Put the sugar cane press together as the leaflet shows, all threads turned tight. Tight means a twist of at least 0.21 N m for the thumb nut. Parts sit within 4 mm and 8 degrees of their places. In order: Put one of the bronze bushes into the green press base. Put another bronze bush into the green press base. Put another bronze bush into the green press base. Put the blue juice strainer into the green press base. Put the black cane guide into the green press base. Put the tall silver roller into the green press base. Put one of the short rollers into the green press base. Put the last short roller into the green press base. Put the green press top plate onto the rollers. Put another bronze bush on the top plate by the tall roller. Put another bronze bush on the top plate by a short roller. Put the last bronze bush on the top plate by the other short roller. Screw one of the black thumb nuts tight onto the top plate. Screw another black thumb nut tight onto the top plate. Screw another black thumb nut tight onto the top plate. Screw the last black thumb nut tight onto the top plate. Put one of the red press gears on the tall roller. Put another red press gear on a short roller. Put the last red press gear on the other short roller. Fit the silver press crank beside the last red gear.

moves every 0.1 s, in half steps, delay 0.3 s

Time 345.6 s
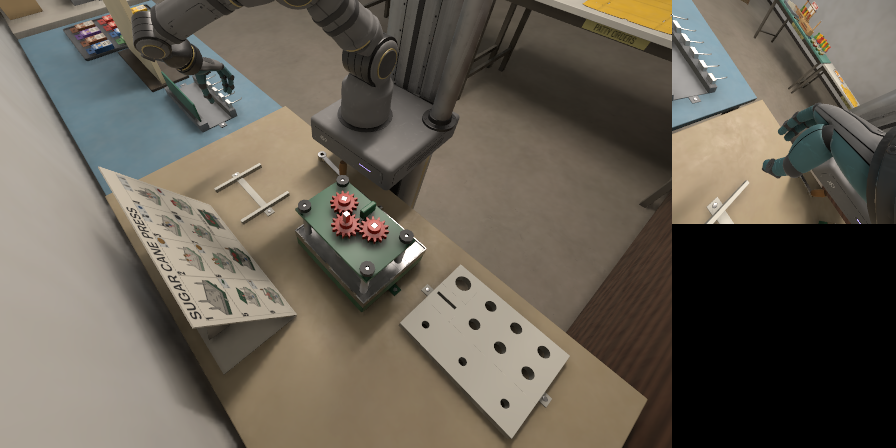C557 R423620429500600499557501582041t512513605i518566606m504566605e483546401

B500502500
B500510500
B499520500
B498532500
B498542500
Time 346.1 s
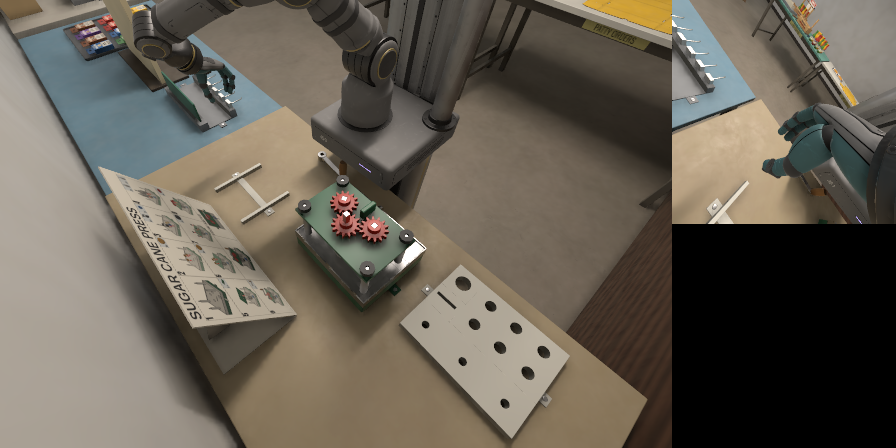C557 R423620430500600500558501582041t512513605i518566606m504566605e483546400

B498551500
B498558500
B497564501
B497568501
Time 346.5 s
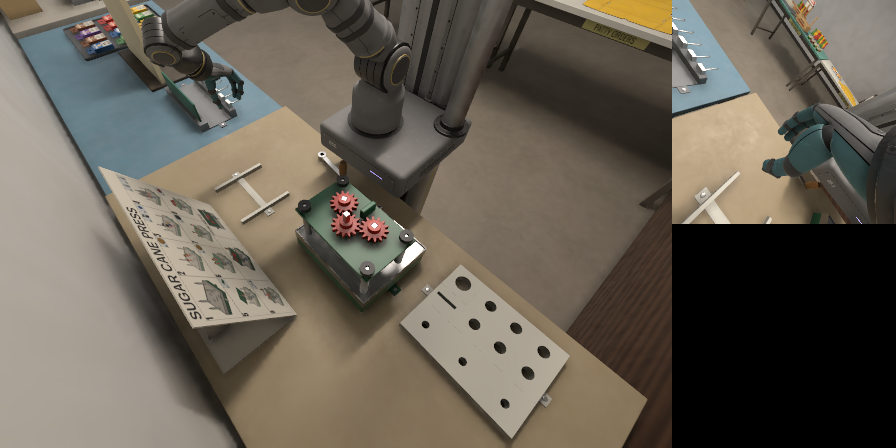C557 R431620422500600499558501582041t512513605i518566606m504566605e492546393

B496571500
B497571500
B497570500
B497567500
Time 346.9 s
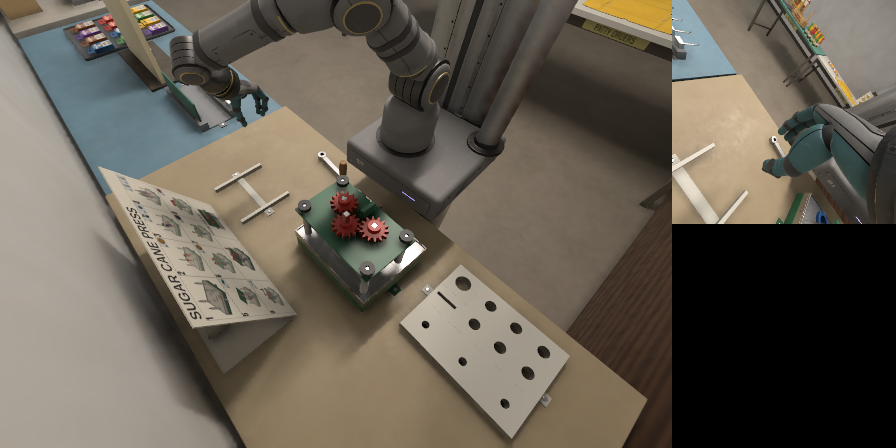C557 R450620404500600500557501582041t512513605i518566606m504566605e511546375

R497500501 B497563500
B497556500
B498548500
B498539500
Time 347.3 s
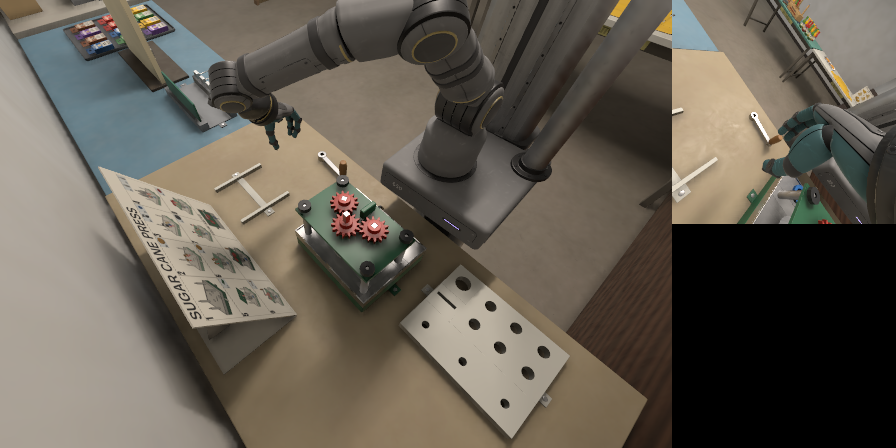C557 R472620384500600500557500582041t512513605i518566606m504566605e532546355

B499529501
B499518501
hold
R497500503501502498500
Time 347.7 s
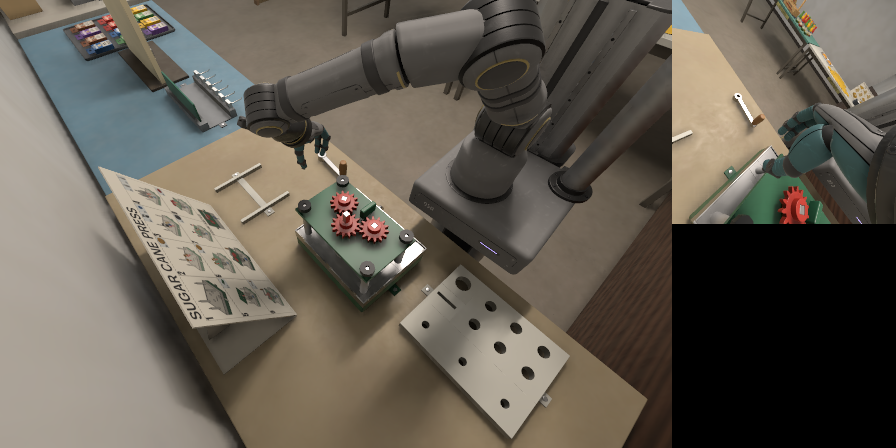C557 R487620370499600500557500582041t512513605i518566606m504566605e547546341

hold
hold
R501500498500500500500
hold
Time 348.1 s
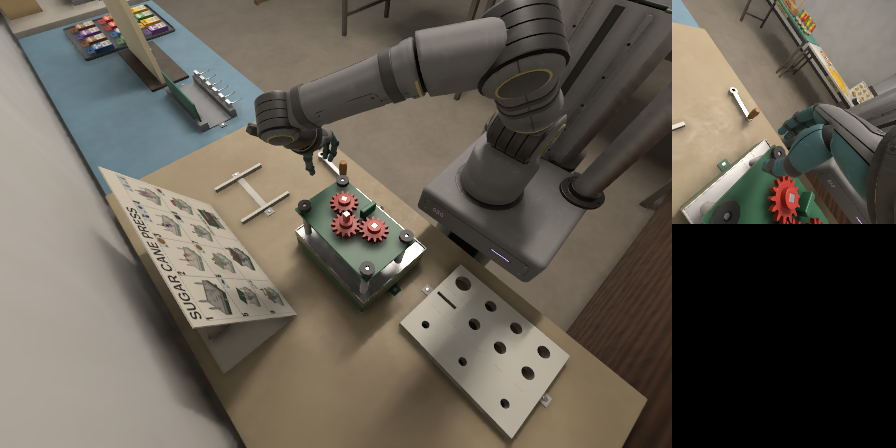C557 R490620367500600500557500582041t512513605i518566606m504566605e550546338

hold
hold
R502506512500502500500
R504514528500506500500
R511532558500512500500
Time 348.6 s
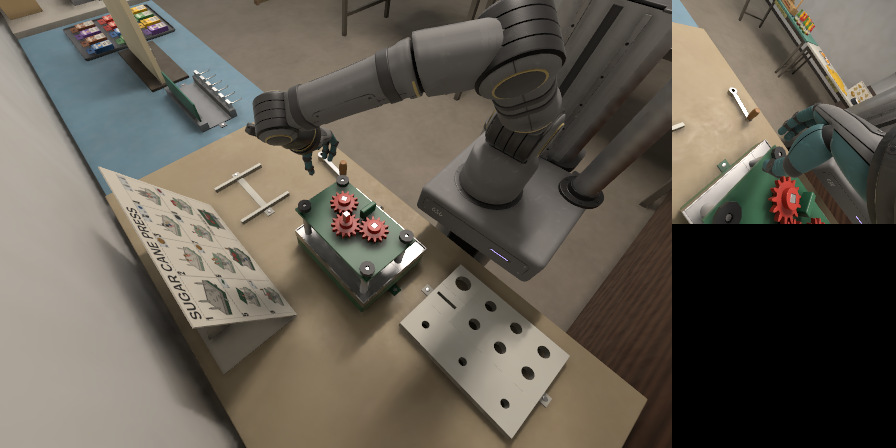C557 R490620367500600500558500582041t512513605i518566606m504566605e550546338

R515548584500518500500
R522564610500522500500
R524574626500526500500
R527582634500528500500
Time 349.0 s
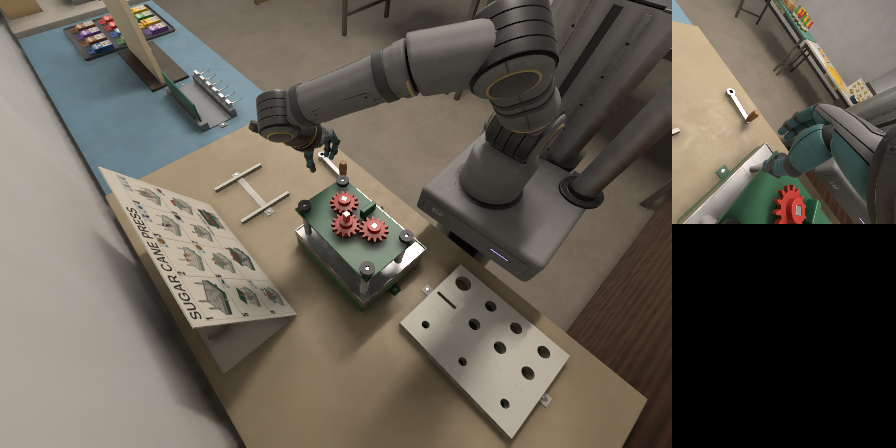C557 R491623373500600500561500579041t512513605i518566606m504566605e549546339

R527588634500528500500
R525598629500526500500
R521608617502524501500
R518616589502518501500
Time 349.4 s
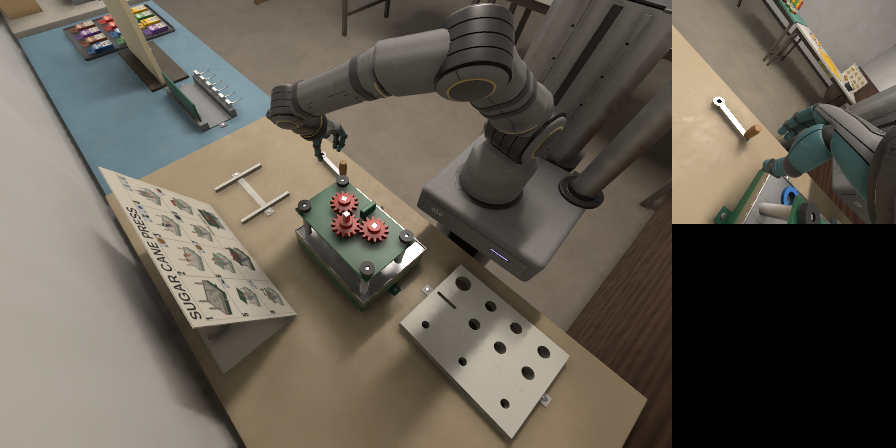C557 R495636393500600500572500569041t512513605i518566606m504566605e541551343

R511614557502512501500
R506594528
R504568512
R501538503
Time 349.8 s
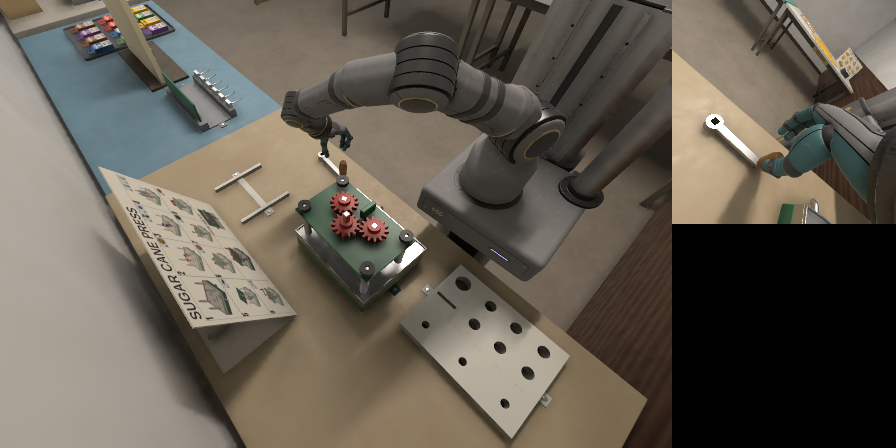C557 R498654411501600500581499559041t512513605i518566606m504566605e530562352

hold
hold
hold
hold
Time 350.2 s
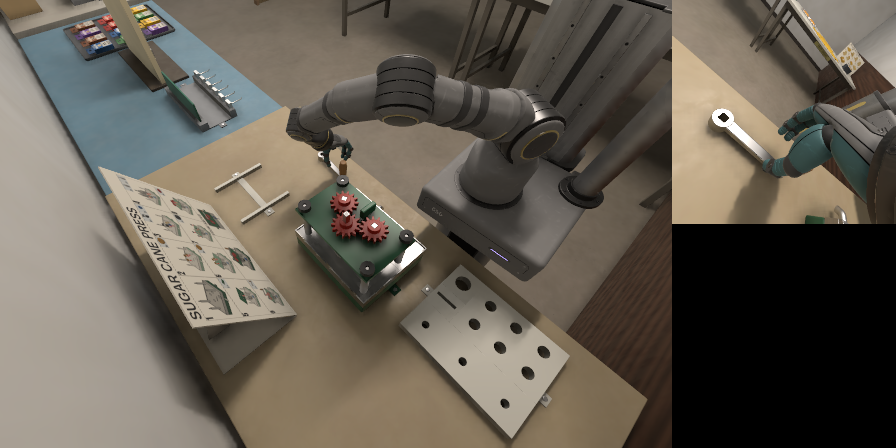C557 R499665414501600500582499558041t512513605i518566606m504566605e525570355

hold
hold
R501500498
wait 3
R498508499t500503500i500497500m500497500
R498520499t500506500i500495500m500495500
R498532499i500494500m500495500
R498538499t500505500i500494500m500495500
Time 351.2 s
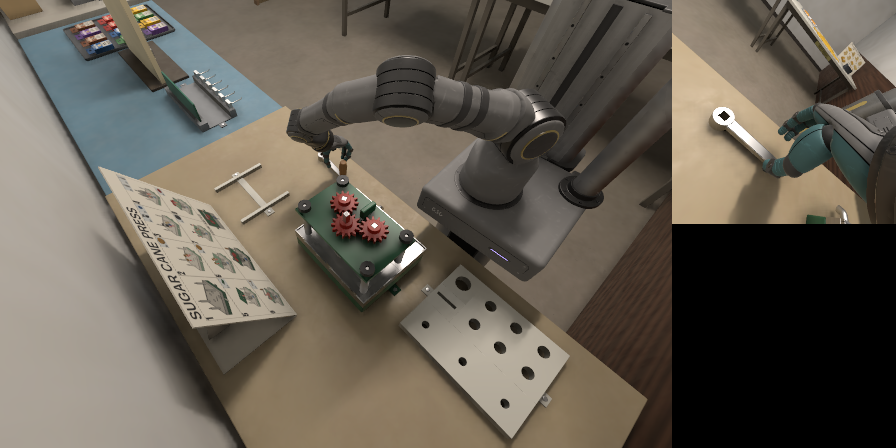C557 R499666414500600500581500558041t512513605i518566606m504566605e525571355

R498536499t500505500i500494500m500495500
R500530500t500505500i500494500m500495500
R500520500t500505500i500494500m500495500
R500512500t500505500i500494500m500495500
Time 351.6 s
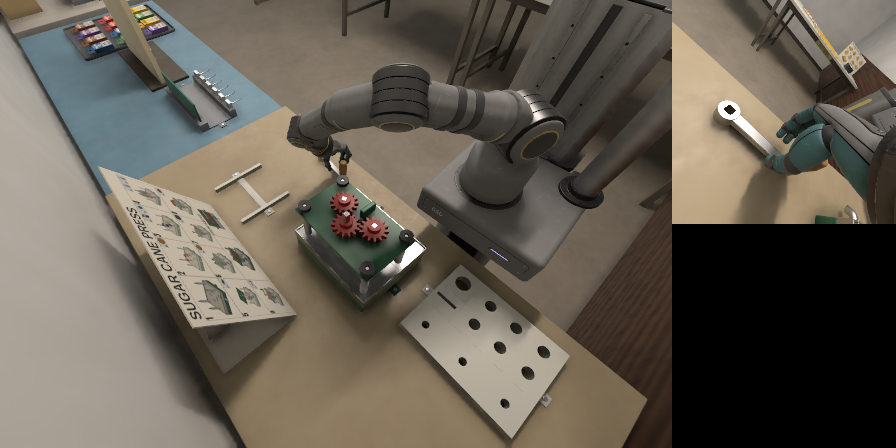C557 R499671414501600500581499558028t513519605i517559606m504560605e524574355

Rt500505500i500493500m500495500
Rt500506500i500493500m500495500
Rt500502500i500499499m500495500
Rt500501499m500494500
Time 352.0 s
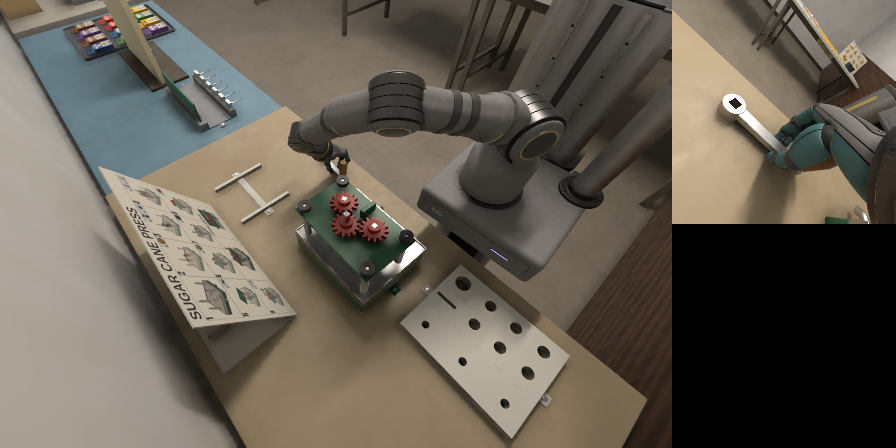C557 R498674414500600500582499558016t513525605i517552606m504554605e523577356

Rt501510497i500491497m500498498
R500500500t501518494i499486496m500497497
Rt502524492i499484495m500495497
Rt502523492
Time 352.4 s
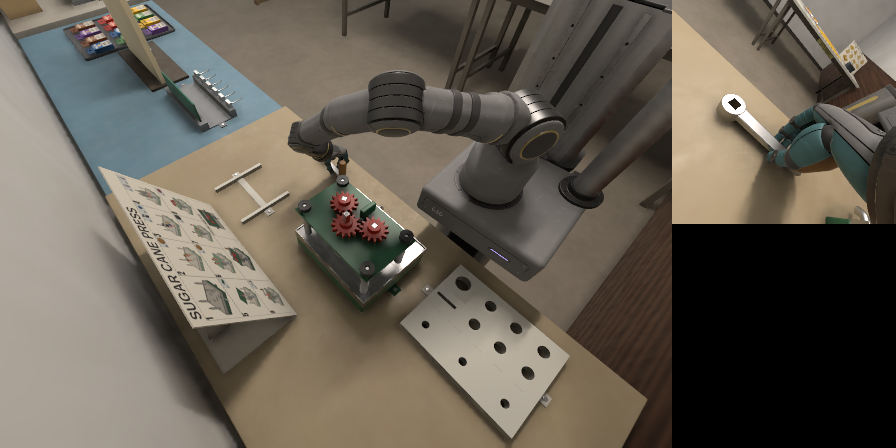C557 R498674414500600500581500558013t513525605i518551605m504550606e523577356

hold
Rt502521492
Rm500494497
hold
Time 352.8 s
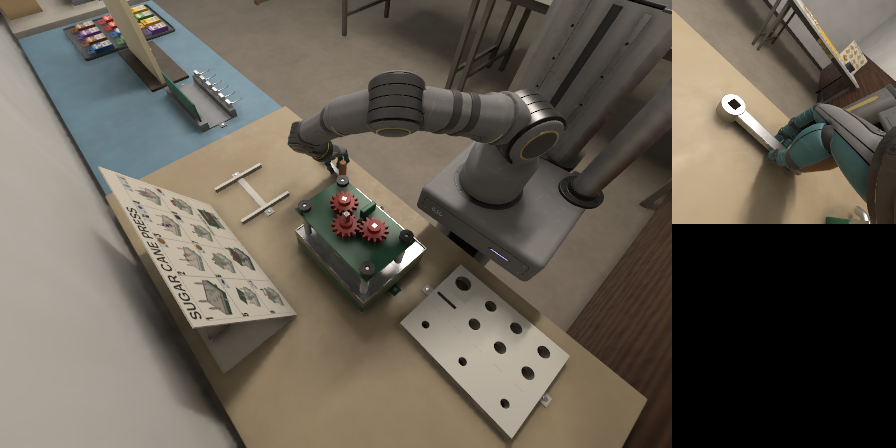C557 R498674414500600500581500558011t512526605i518549606m503550605e523577356

Rt503521492i499490496
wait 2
Ri500489496
hold
Ri500490497
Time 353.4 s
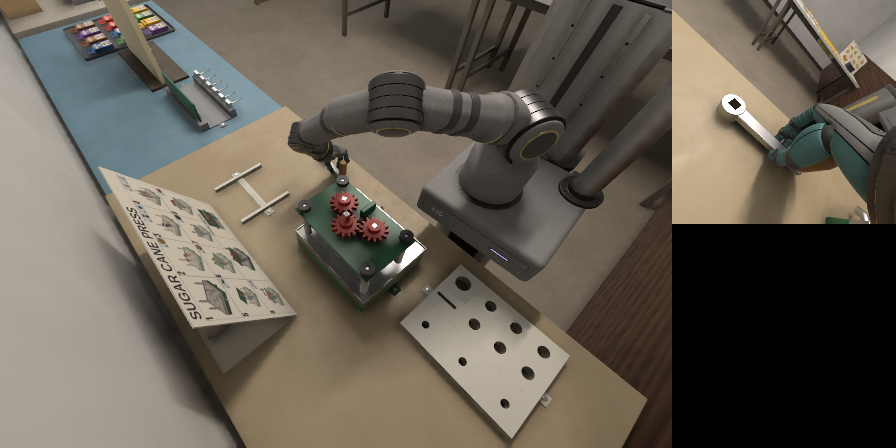C557 R498674414500600500581500558011t513527605i517550606m503550605e523577356

hold
hold
hold
hold
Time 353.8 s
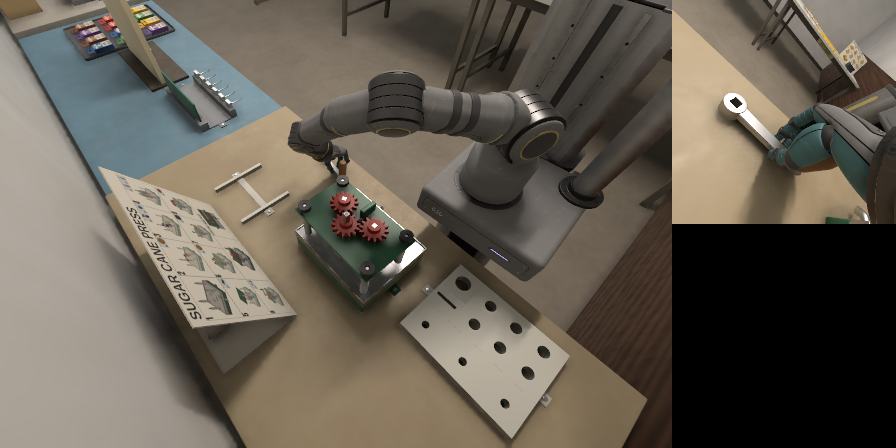C557 R498674414500600500581499558011t513527605i518551606m503551605e523577356

R500486500
R501468498
R498434495500494500500
R496406490500484500500
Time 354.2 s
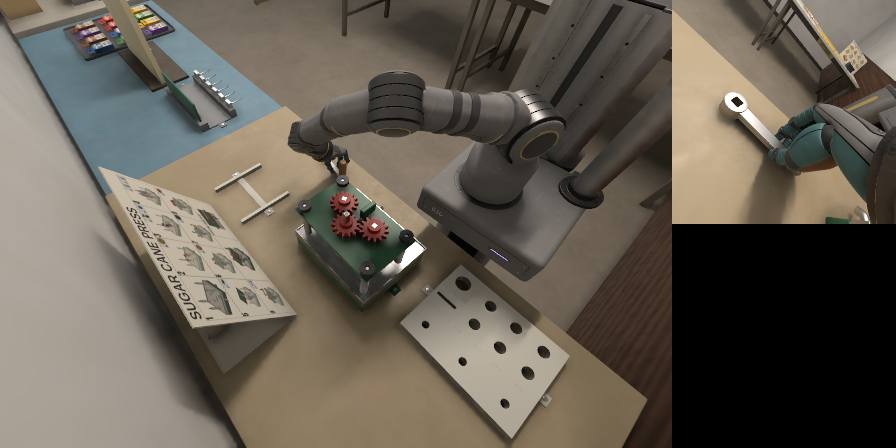C557 R498674414500600500581499558011t513528605i518551606m503551605e523577356

R489386474500460500500
R483384456500434500500
R478392442500410500500e583394445
R477406430500394500500e597396453
